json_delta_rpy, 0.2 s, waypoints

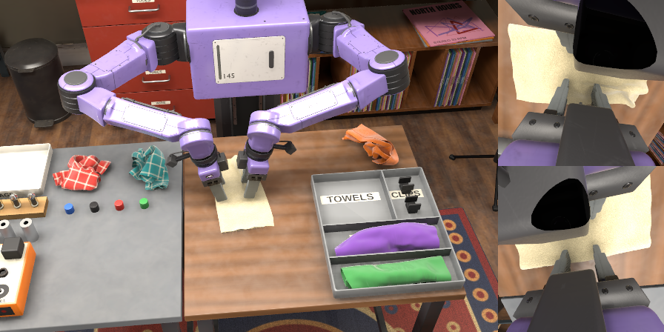R 432 -107 23, -1 23 -97, 100 6 0, 45. L 429 -31 22, 2 -22 -98, -100 -5 -1, 45. Base. Camera 1461 -80 1177, -69 4 -72, 8 100 -2

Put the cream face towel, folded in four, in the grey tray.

{"right": {"position": {"x": -0.5, "y": 2.9, "z": -4.5}}, "left": {"position": {"x": 0.7, "y": -0.6, "z": -5.6}}, "base": {"forward": 0.1, "left": 0.0, "turn_left": 0.0}}
